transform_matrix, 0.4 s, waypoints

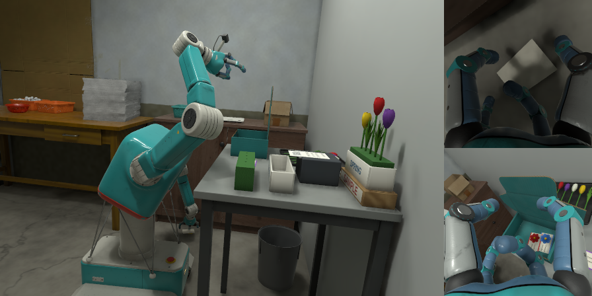R 415 -133 1092, 75 56 -34, -4 -47 -88, 10, tips 0 -40 123, 41 0 127, 0 -17 79, -40 0 124. L 142 633 49, -14 47 -87, 96 28 0, 112, tips 0 64 124, 40 0 123, 0 -62 123, 12 0 94. Base. Camera 444 -1220 1043, -5 98 -21, 100 7 6
right matrix: 0.659 -0.044 0.751 0.415 -0.676 -0.474 0.565 -0.133 0.331 -0.880 -0.342 1.092; gripper: 0.010; thumb: 0.000 -0.040 0.123; index: 0.041 0.000 0.127; middle: 0.000 -0.017 0.079; ring: -0.040 0.000 0.124
left matrix: -0.239 0.961 -0.138 0.142 0.837 0.276 0.473 0.633 0.492 -0.003 -0.870 0.049; gripper: 0.112; thumb: 0.000 0.064 0.124; index: 0.040 0.000 0.123; middle: 0.000 -0.062 0.123; ring: 0.012 0.000 0.094
base: 0.000 0.000 0.000

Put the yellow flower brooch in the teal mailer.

right matrix: 0.658 -0.044 0.751 0.415 -0.676 -0.473 0.564 -0.133 0.331 -0.880 -0.342 1.092; gripper: 0.009; thumb: 0.000 -0.040 0.124; ring: -0.040 0.000 0.123
left matrix: -0.238 0.962 -0.136 0.142 0.837 0.274 0.474 0.636 0.493 -0.001 -0.870 0.044; gripper: 0.113; middle: 0.000 -0.063 0.123; ring: 0.017 0.000 0.079
